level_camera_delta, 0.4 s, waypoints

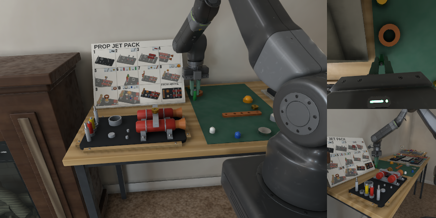R 129 387 918, 0 100 0, 99 0 12, 15. Camera 1229, -2 45 89, 100 4 0

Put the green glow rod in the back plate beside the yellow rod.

R499484500500500500486
